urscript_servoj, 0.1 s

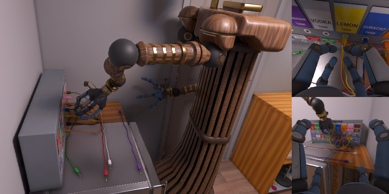R joints 5 -59 10 125 134 -52 3, 318 -181 155, 88 45 17, 44 -59 -68, 195, tips 0 -110 179, 109 0 179, 0 109 179, -109 0 179. L joints 29 96 -126 120 31 -83 -94, 714 164 172, 72 26 -65, 67 -50 54, 34, tips 0 27 179, 26 0 179, 0 -27 179, -26 0 179. Torso joints 446. Base. Camera 485 1170 810, -11 -88 -45, -99 7 10
servoj([0.0864, -1.0309, 0.1691, 2.1833, 2.3431, -0.9069, 0.0545]) # right
rq_move(0) # right
set_thumb([0.000, -0.110, 0.179]) # right
set_index([0.109, 0.000, 0.179]) # right
set_middle([0.000, 0.109, 0.179]) # right
set_ring([-0.109, 0.000, 0.179]) # right
servoj([0.5024, 1.6807, -2.2063, 2.0874, 0.5432, -1.4485, -1.6467]) # left
rq_move(211) # left
set_thumb([0.000, 0.027, 0.179]) # left
set_index([0.026, 0.000, 0.179]) # left
set_middle([0.000, -0.027, 0.179]) # left
set_ring([-0.026, 0.000, 0.179]) # left
set_torso([0.446])
set_base([0.000, 0.000, 0.0000])

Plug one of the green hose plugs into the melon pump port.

servoj([0.5007, 1.6627, -2.1654, 2.0904, 0.6447, -1.5676, -1.5813]) # left
rq_move(210) # left
set_index([0.027, 0.000, 0.180]) # left
set_ring([-0.027, 0.000, 0.179]) # left
set_base([0.000, 0.000, -0.0001])
